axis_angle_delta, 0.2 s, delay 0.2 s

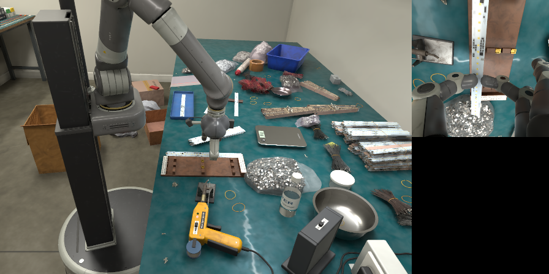R 374 -282 95, 1 6 -100, 31 95 6, 4, tips 0 -17 158, 30 101 174, 0 11 159, -30 100 173. Base. Camera 40 -1093 727, 30 79 -54, 95 -32 5

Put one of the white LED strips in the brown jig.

position: -0.3 -0.6 -4.0; rotation: -0.31 0.37 0.87 1.2; gripper: 0.0; thumb: 0.0 0.2 -0.1; index: 0.0 0.0 0.0; middle: 0.0 -0.3 -0.2; ring: 0.0 0.0 0.0
base: 0.0 0.0 0.0
